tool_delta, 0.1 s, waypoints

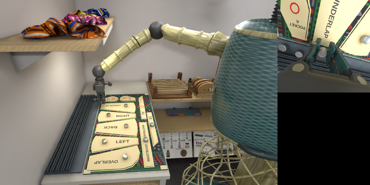R -270 652 1085, -1 100 1, 7 1 -100, 26. Base. Camera 1490, 1 47 88, 100 -1 0

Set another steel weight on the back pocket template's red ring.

R573456500500501500491
